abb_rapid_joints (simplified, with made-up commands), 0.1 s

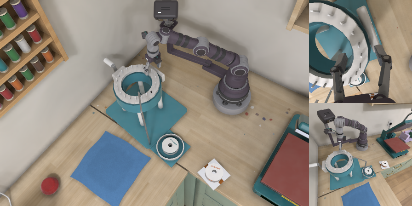R joints 57 48 2 27 -34 102 -97, 196 -283 248, -2 -13 -99, -96 28 -2, 50. Camera 727 229 1176, -37 -37 -85, -60 80 -9
MoveAbsJ [57.3,47.8,1.8,26.6,-33.6,101.6,-97.2], v10, fine, tool0;
g_MoveTo 50.0;

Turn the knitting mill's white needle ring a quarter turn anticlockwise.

MoveAbsJ [55.8,37.3,1.1,35.1,-27.9,104.5,-102.4], v500, fine, tool0;
g_MoveTo 90.0;
